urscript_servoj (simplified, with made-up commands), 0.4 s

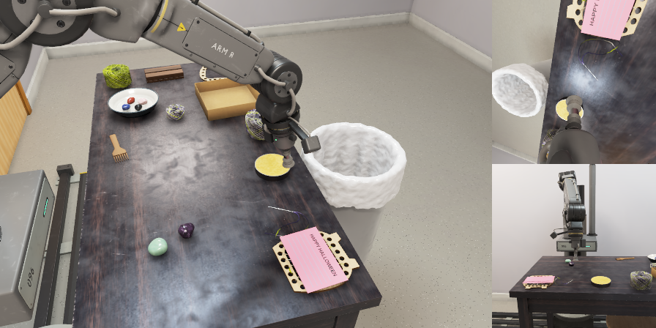R joints 1 46 11 81 -14 43 -103, 656 70 102, 19 0 -98, -86 -49 -17, 40. Torso joints 416. Base. Camera 433 -506 596, 18 76 -63, 97 -23 -1
servoj([0.0099, 0.7946, 0.2003, 1.4216, -0.2375, 0.7557, -1.8014])
rq_move(0)
set_torso([0.416])
set_base([0.000, 0.000, 0.0000])

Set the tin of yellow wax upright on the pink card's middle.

servoj([-0.0955, 0.8427, 0.2569, 1.4070, -0.3270, 0.6664, -1.8794])
